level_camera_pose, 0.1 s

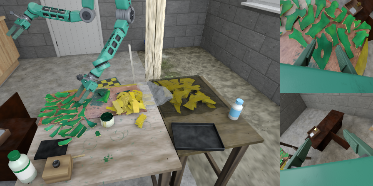R -886 363 1188, -53 56 -64, -77 1 64, 104. L -353 600 776, -58 73 -36, -53 0 85, 61. Base. Camera 634, 0 58 81, 100 0 0
R279591547447556436423501564104 L412650444442573464447500585061 B500500500

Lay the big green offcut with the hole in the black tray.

L411651444443574464447500585061
